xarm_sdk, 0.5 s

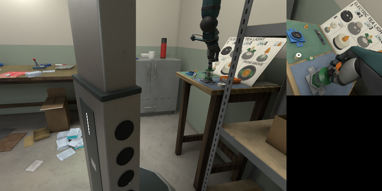R 565 2 904, 0 0 -100, 100 -3 0, 0, tips 6 37 124, 26 58 126, 6 45 77. Base. Camera -270 -431 1034, 58 73 -36, 79 -61 2
arm.set_servo_cartesian([565.1, 2.3, 903.9, -180.0, 0.0, 88.5])
arm.set_gripper_position(0)
arm.move_thumb(5.6, 36.8, 123.9)
arm.move_index(25.6, 58.0, 125.6)
arm.move_middle(5.8, 45.0, 77.1)
base.move(0.0, 0.0, 0.0)

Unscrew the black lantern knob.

arm.set_servo_cartesian([565.1, 2.4, 903.6, -180.0, 0.0, 88.5])
arm.set_gripper_position(70)
arm.move_thumb(6.6, 30.0, 123.9)
arm.move_index(24.6, 64.3, 125.7)
